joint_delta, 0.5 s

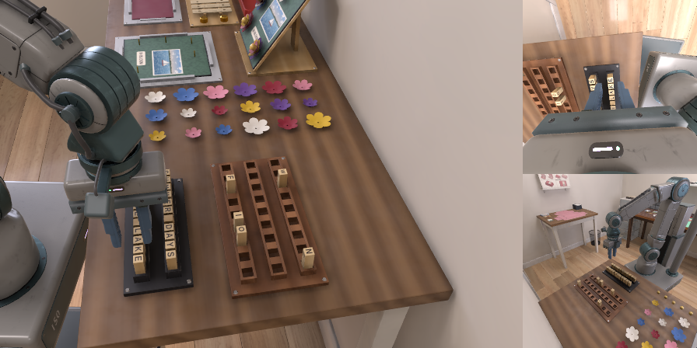R joints 24 -13 8 130 2 62 -119, 333 -73 112, 1 0 -100, -98 -19 -1, 28. Torso joints 315. Camera 495 -490 611, 1 73 -68, 100 1 3

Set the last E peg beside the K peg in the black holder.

R504486471396493620473500
